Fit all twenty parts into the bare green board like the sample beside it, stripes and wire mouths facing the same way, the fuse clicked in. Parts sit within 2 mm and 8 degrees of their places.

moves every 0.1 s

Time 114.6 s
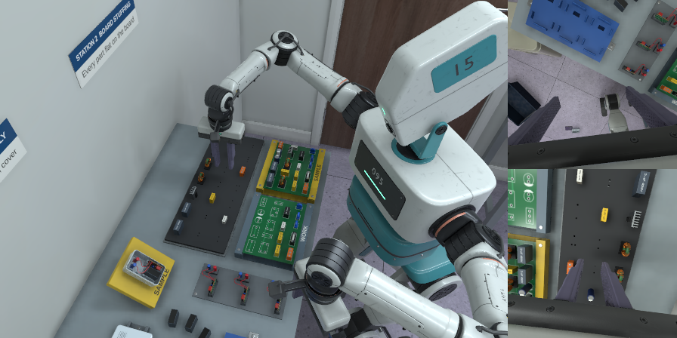C549 R473750464501600500403501524034e520683523 L531720325500600500464500593128e597671295

R460501531
R468502525
R479505517
R490508508500500501500
R496509502
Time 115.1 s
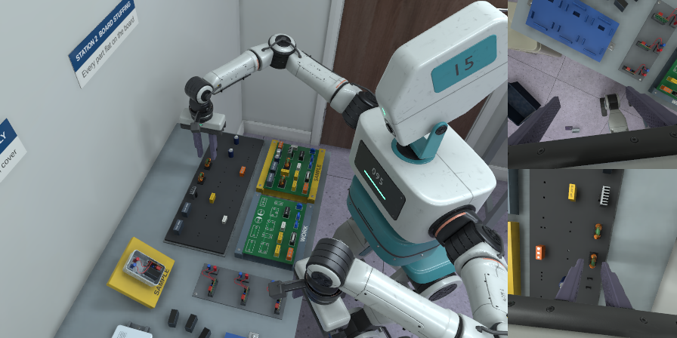C549 R461753474500600500403500524034e518685522 L531720325500600500464500593128e597671295

R499506500
hold
hold
hold
R499515500
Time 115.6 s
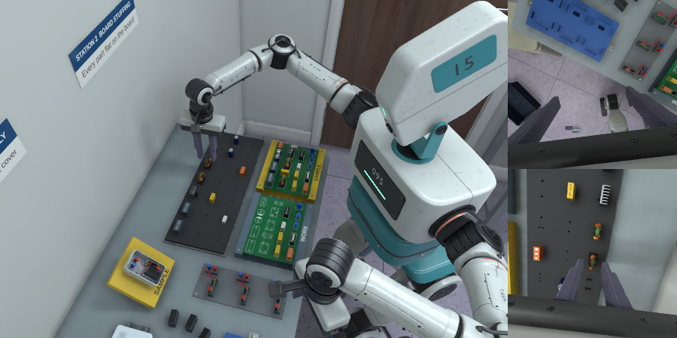C549 R460755474500600500403500524034e518686522 L531720325500600500464500593128e597671295

R499528500
R500523500
R500510500
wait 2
R500500500500500500474
hold
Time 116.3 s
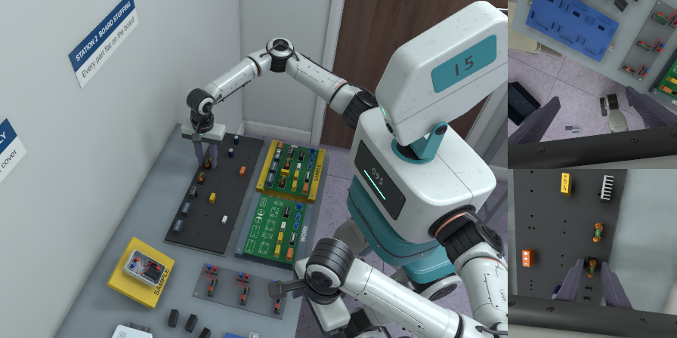C549 R460763474500600500403500524034e518688522 L531720325500600500464500593128e597671295

hold
hold
hold
hold
R500499500
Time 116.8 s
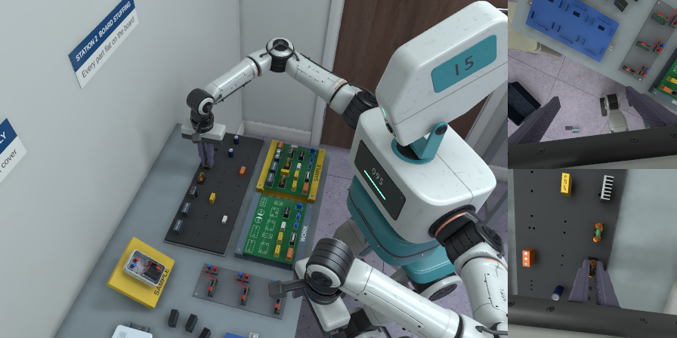C549 R460763474500600500403500524011e518688522 L531720325500600500464500593128e597671295

R500492500
R501484498e501491498
R504477492
R509474483
R517482470
